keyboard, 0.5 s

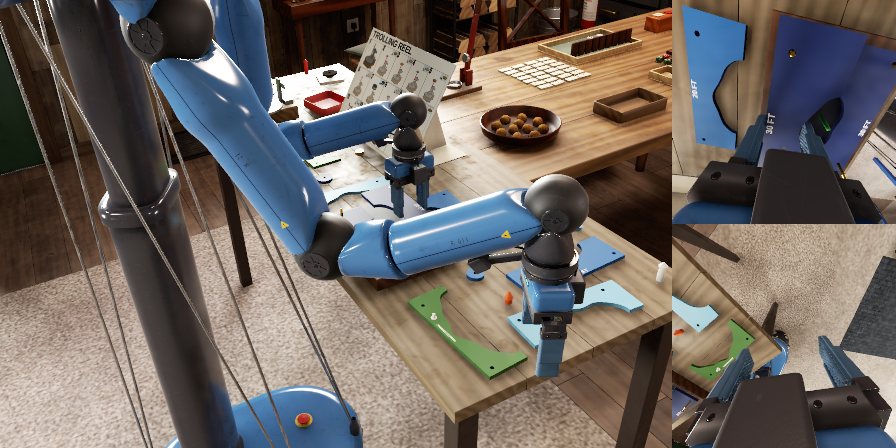R 233 652 670, 0 100 0, -6 0 -100, 94. L 102 750 1207, 0 100 0, -90 0 -44, 50. Base. Camera 830, -4 54 84, 100 8 0

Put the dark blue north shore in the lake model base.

L> f28 x10
